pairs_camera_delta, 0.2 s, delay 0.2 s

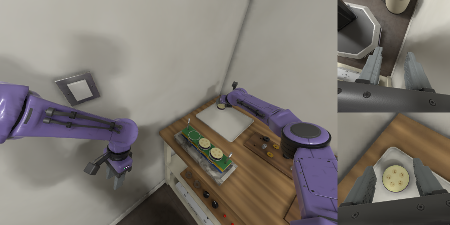R 364 -71 863, 7 4 100, 99 7 -7, 64. L -193 238 457, -27 87 40, -74 -46 49, 39. Base. Head -3 43. Camera 1447, 0 -73 -68

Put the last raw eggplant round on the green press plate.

R: position x=-2 y=+13 z=+11 rotation rx=+0.1 ry=+0.0 rz=+0.0 | L: position x=+0 y=+0 z=+0 | base forward=+0 left=+0 turn_left=+0.0
